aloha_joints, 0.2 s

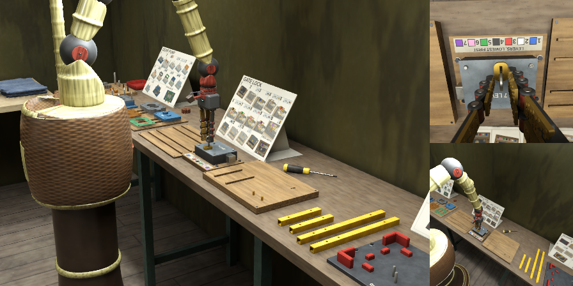R joints -3 22 37 101 1 19 -14, 509 26 104, 0 1 -100, -27 96 1, 22. Torso joints 410. Base. Camera -19 -1983 801, 25 91 -33, 96 -27 -1
[-0.049, 0.384, 0.647, 1.769, 0.019, 0.339, -0.243, 0.17, 0.410, 0.000, 0.000, 0.000]

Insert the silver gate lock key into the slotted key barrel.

[-0.049, 0.384, 0.647, 1.769, 0.019, 0.339, -0.243, 0.17, 0.410, 0.000, 0.000, 0.000]
